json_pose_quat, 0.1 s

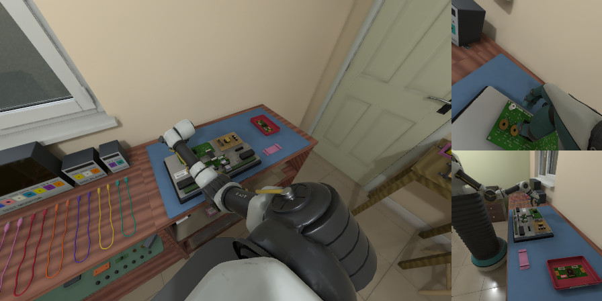R 634 -317 116, -1 0 -100, 97 -26 -1, 33, tips 15 22 125, 23 70 126, 6 72 125, -10 41 66, -21 39 59. Base. Head -46 46. Camera 53 -61 713, 48 -50 -72, -72 -70 1
{"arm": {"position": [0.634, -0.317, 0.116], "rotation": [0.003, -0.793, -0.610, 0.002], "gripper": 0.033, "thumb": [0.015, 0.022, 0.125], "index": [0.023, 0.070, 0.126], "middle": [0.006, 0.072, 0.125], "ring": [-0.010, 0.041, 0.066], "little": [-0.021, 0.039, 0.059]}, "base": [0.000, 0.000, 0.000], "head": [-0.798, 0.799]}

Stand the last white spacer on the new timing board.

{"arm": {"position": [0.653, -0.301, 0.100], "rotation": [0.000, -0.793, -0.609, 0.000], "gripper": 0.017, "thumb": [0.016, 0.031, 0.123], "index": [0.023, 0.064, 0.124], "middle": [0.006, 0.068, 0.124], "ring": [-0.010, 0.041, 0.065]}}
